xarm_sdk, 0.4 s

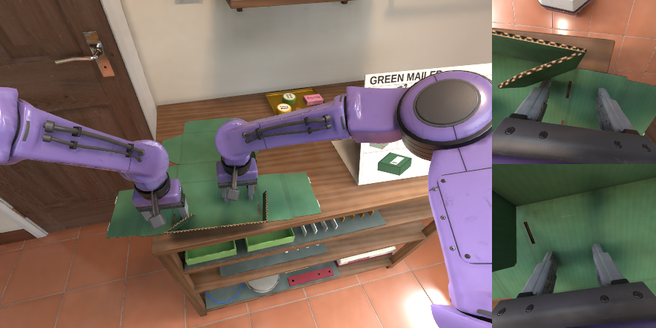R 501 -37 15, 1 0 -100, 0 100 0, 55. L 453 142 21, 0 0 -100, 0 100 0, 70. Base. Head -7 48. Camera 124 -10 559, 67 -9 -74, -13 -99 0
right.set_servo_cartesian([500.5, -36.6, 14.8, 180.0, 0.5, 179.8])
right.set_gripper_position(502)
left.set_servo_cartesian([453.2, 142.2, 20.6, -179.9, 0.2, 179.9])
left.set_gripper_position(631)
base.move(0.0, 0.0, 0.0)
head.move(-7.5, 48.0)

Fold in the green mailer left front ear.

right.set_servo_cartesian([500.5, -37.5, -0.1, 180.1, 0.2, 179.8])
right.set_gripper_position(503)
left.set_servo_cartesian([436.0, 129.6, 19.3, -180.0, 0.0, 179.9])
left.set_gripper_position(633)
base.move(0.1, 0.0, 0.0)
